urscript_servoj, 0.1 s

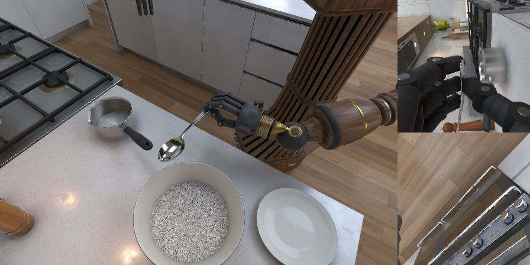R joints 53 0 61 0 -114 -90, 699 -236 194, 0 0 -100, 0 100 0, 126, tips 0 -75 145, 23 74 147, 0 74 147, -23 74 147. L joints -13 43 90 -35 42 63, 544 350 134, 76 -65 -3, 7 14 -99, 0, tips 0 7 143, 23 -8 147, 0 -7 146, -23 -6 146. Torso joints 916. Camera 684 787 598, -14 -60 -79, -98 20 2
servoj([0.9209, -0.0009, 1.0717, -0.0009, -1.9937, -1.5714]) # right
rq_move(0) # right
set_thumb([0.000, -0.075, 0.145]) # right
set_index([0.023, 0.074, 0.147]) # right
set_middle([0.000, 0.074, 0.147]) # right
set_ring([-0.023, 0.074, 0.147]) # right
servoj([-0.2322, 0.7421, 1.5679, -0.6113, 0.7268, 1.1004]) # left
rq_move(255) # left
set_thumb([0.000, 0.007, 0.143]) # left
set_index([0.023, -0.008, 0.147]) # left
set_middle([0.000, -0.007, 0.146]) # left
set_ring([-0.023, -0.006, 0.146]) # left
set_torso([0.916])

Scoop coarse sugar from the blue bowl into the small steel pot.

servoj([-0.2608, 0.7646, 1.5885, -0.4382, 0.6750, 1.0396]) # left
set_thumb([0.000, -0.019, 0.126]) # left
set_index([0.023, 0.012, 0.137]) # left
set_middle([0.000, 0.011, 0.138]) # left
set_ring([-0.023, 0.011, 0.138]) # left
